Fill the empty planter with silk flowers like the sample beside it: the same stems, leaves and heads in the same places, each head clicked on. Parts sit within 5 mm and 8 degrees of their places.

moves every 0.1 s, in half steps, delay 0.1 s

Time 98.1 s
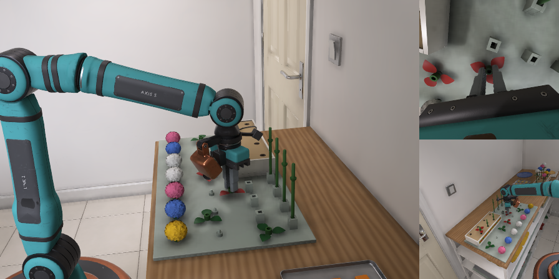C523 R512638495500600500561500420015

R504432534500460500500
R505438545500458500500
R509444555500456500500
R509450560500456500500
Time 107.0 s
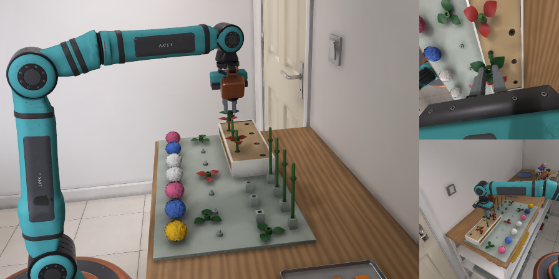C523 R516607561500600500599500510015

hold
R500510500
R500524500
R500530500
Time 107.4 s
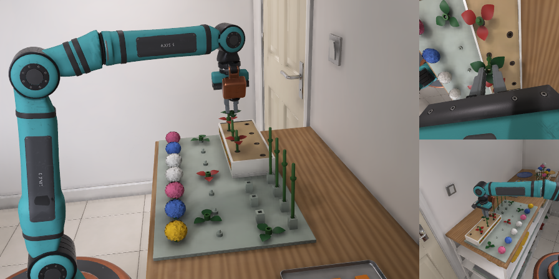C523 R517607561500600500599500510015

R498528500
R498530498
R498532498
R498534496
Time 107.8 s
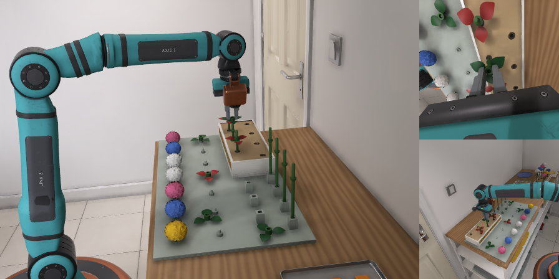C523 R517614562500600500599500510015

R496530496
R496522496
R498516498
R498508498
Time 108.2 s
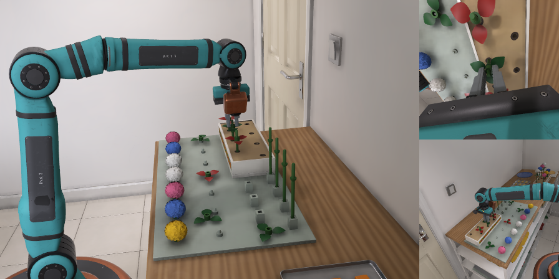C523 R517619561500600500599500510015

hold
hold
R498498500500500500540
R498498500500500500540
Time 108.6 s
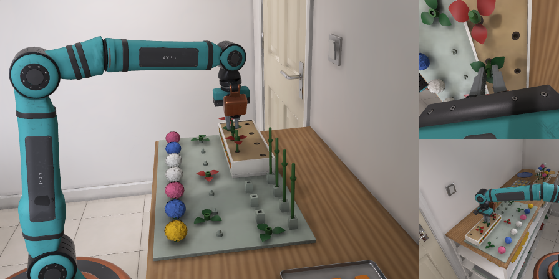C523 R517621561500600500599500510015

R498498500500500500540
R498498498500500500534
hold
hold
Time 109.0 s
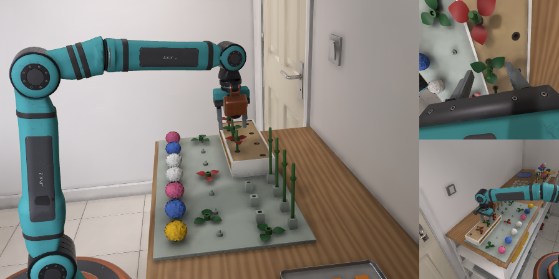C523 R517621561500600500599500510072

R498492498
R498472500
R494448501
R477432510
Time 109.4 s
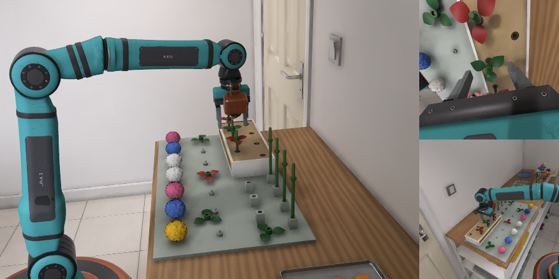C523 R517618561500600500599500510072

R456432520
R428456535
R407484547
R396508554
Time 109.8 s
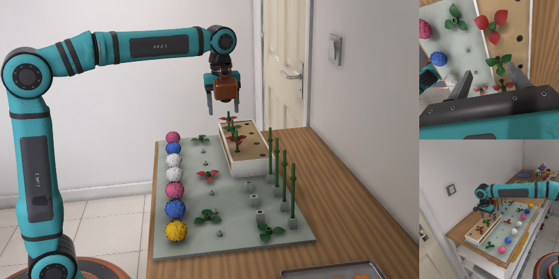C523 R508608566500600500599500510072

R394520555
R396528554
R396532552
R398538552
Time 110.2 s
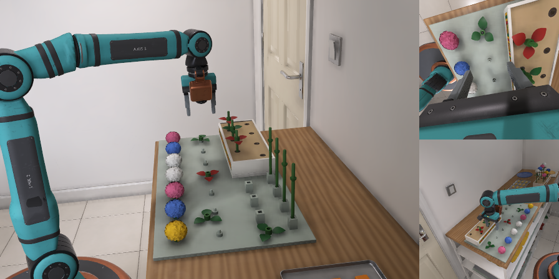C523 R489612576500600499599500510072

R400544550
R407552549
R415558544
R434558532
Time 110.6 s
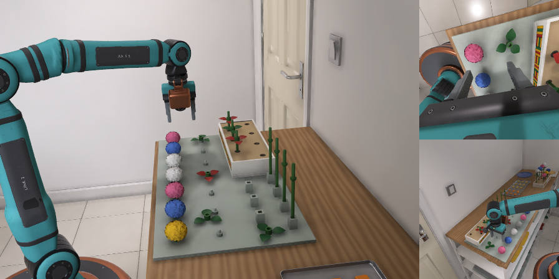C523 R470623586501600499599500510072

R458552520
R479534508
hold
hold
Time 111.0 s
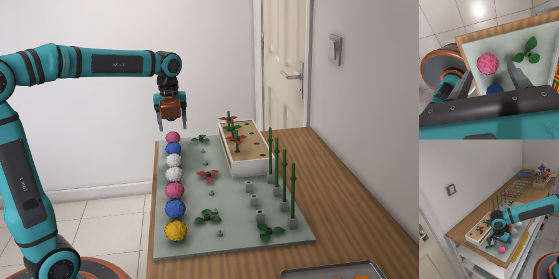C523 R465630589500600500599500510072

hold
R498512498500500500486
R496528498
R496544498
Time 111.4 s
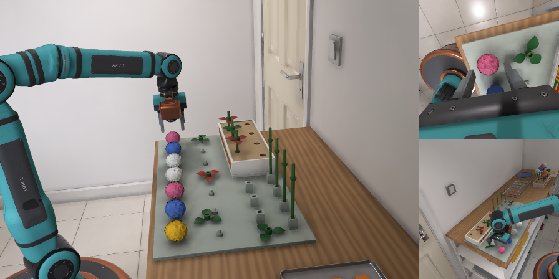C523 R465631589500600500599500510058

R494548497
R496542498
R496530498
R496516498
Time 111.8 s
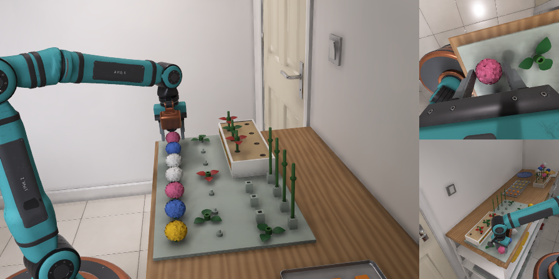C523 R464640589500600500599500510058

hold
hold
hold
R498498500500500500497
hold
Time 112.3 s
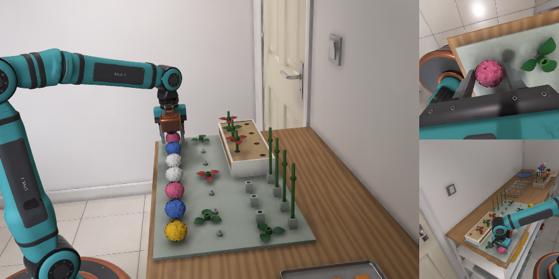C523 R464641589500600500599500510058

R498498500500500500497
hold
R498498498500500500497
hold
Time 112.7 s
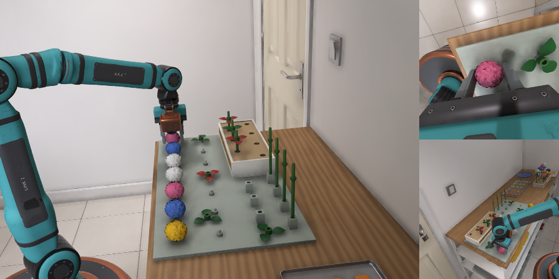C523 R464641589500600500599500510052

R500494498
R502474498500500500497
R508448497
R528424497
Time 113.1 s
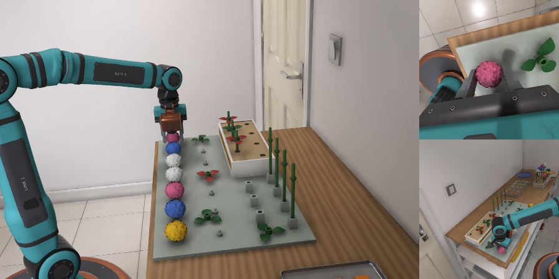C523 R464640589500600499599500510050

R551412495502500498497
R575414494
R585420491
R596428490500502500497
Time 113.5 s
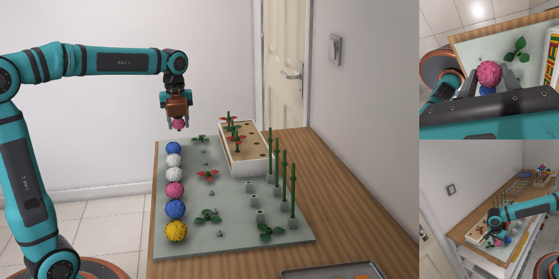C523 R472626588500600500599500510047

R600434490
R603442490
R605446490500500500497
R607452490
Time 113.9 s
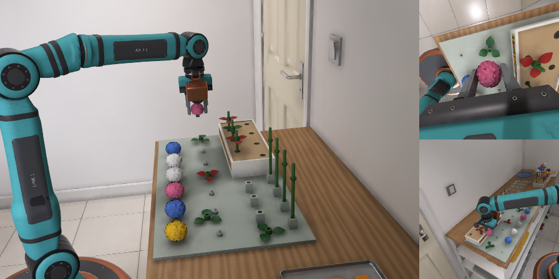C523 R490614587500600500600500509046

R605458490
R589470490
R567480492
R537488495500500498497
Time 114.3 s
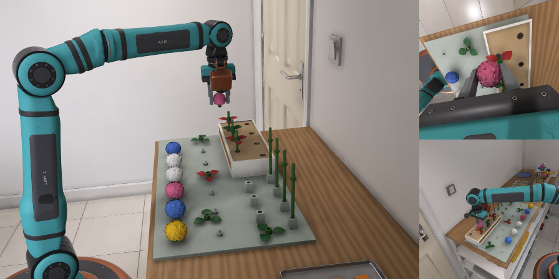C523 R510607585499600500600501509045

R514494497
hold
hold
R500498498500500500497
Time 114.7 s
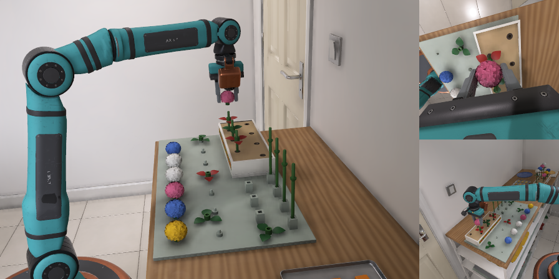C523 R514605585500600500600500510048

R500500496
R499506492500500500494
R499516488
R499520490500500498504
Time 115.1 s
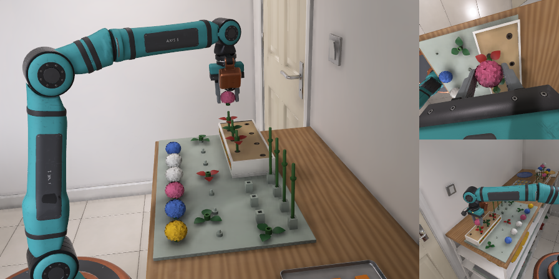C523 R515606585500600500600500510051

R499520494
R498518498
R498516498
R498516498
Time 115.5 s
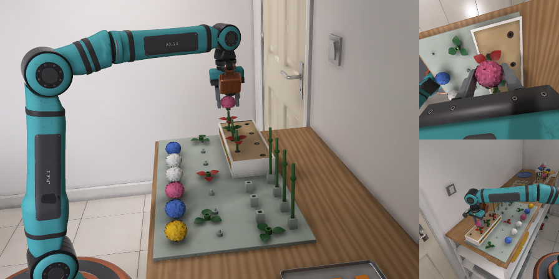C523 R515610584500600500600500510051

R498514498
R498516498
R498520498
hold
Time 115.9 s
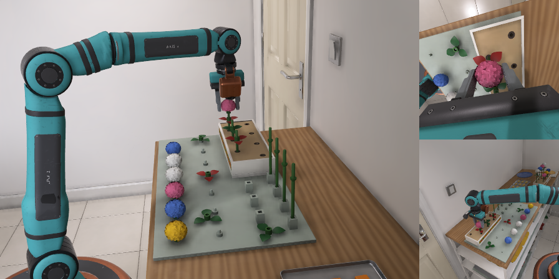C523 R515613584501600500600499510052

R498512498
hold
hold
R498498500
R498490500
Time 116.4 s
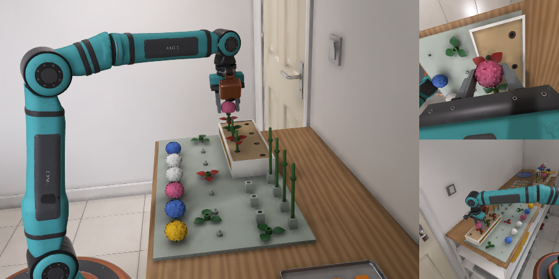C523 R515614584501600500600499510052

R498488500
hold
hold
hold
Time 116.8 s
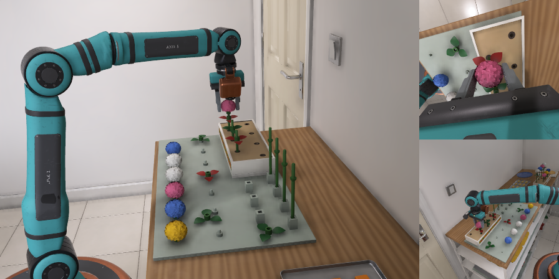C523 R515613584501600500600499510052

R498502498
R498506498
R498506498
hold
hold
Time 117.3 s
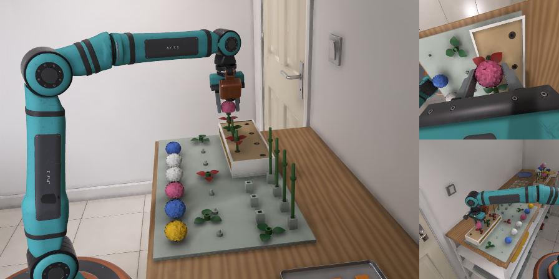C523 R515614584501600500600499510052

R498498498500500500520
hold
hold
hold
R498482498
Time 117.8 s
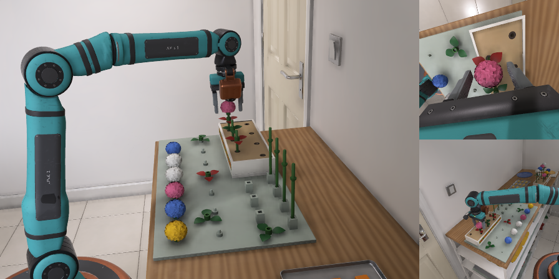C523 R515614584500600500600500510072

R498458498
R495434485
R487422465
R476430433
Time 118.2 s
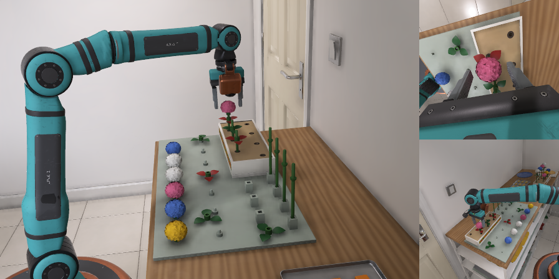C523 R515608583500600500600500510072

R465454406
R461482388
R459498382
R459506380
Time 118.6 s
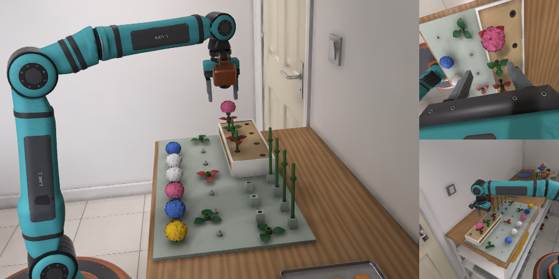C523 R510599569501600500600499509072

R457510379
R457512379
R457514381
R457518381
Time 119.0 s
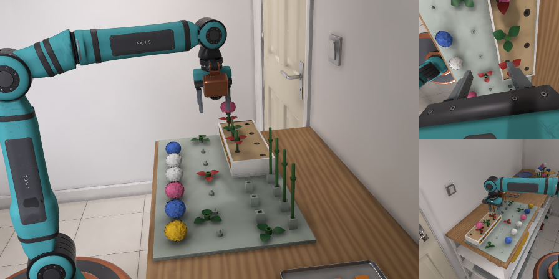C523 R502602544500600501600499510072

R457520381
R459522382
R459524384
R459526384
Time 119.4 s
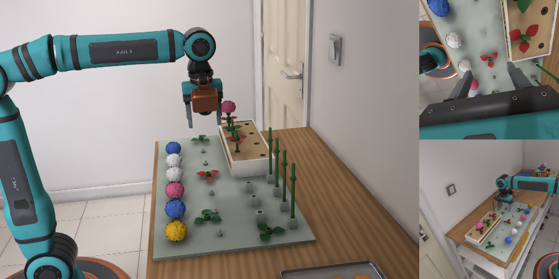C523 R495605525501600501600499510072

R459528384
R461532384
R461534386
R461538388
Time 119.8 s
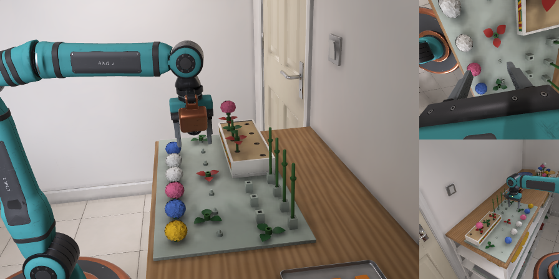C523 R488610504501600501600499510072

R461542388
R462548390
R464556396
R468560413
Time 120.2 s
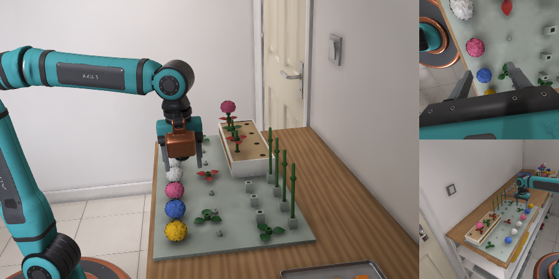C523 R480620481501600501600499510072

R478558438
R487544465
R493524485
R496506496
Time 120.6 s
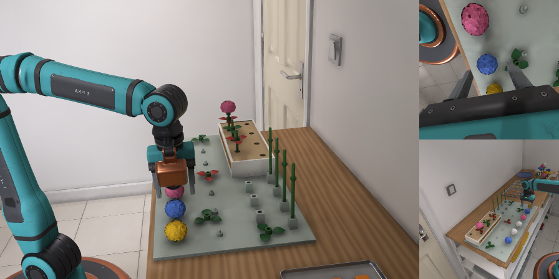C523 R477629471501600501600499510072

hold
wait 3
R500498502
hold
hold
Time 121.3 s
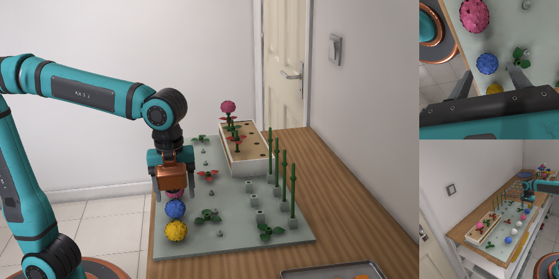C523 R477630471500600500600500510072

hold
R496514502500500500486
R496530502
R494544501
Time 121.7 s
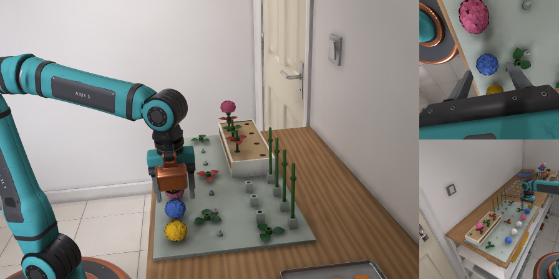C523 R476631471500600500600500510061

R494548499
R494542499
R496530500
R498516502
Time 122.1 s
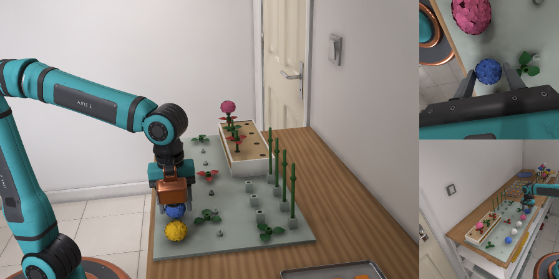C523 R476640471500600500600500510058

hold
hold
hold
R498496500500498500497
hold
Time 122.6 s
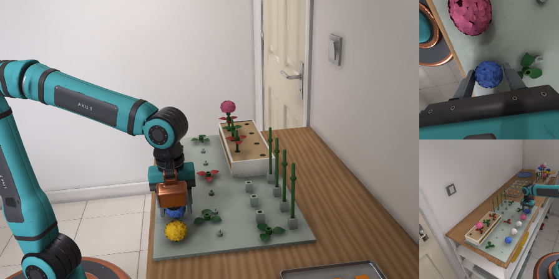C523 R476641471500600500600500510058

R498498500
R498498500500500500497
hold
R498498500500500500497
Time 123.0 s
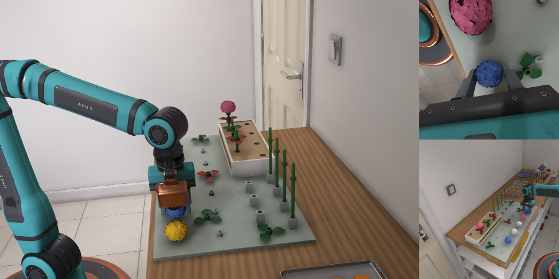C523 R476641471500600500599500510052

hold
R498498502500500500497
hold
R498498502500500500497
hold
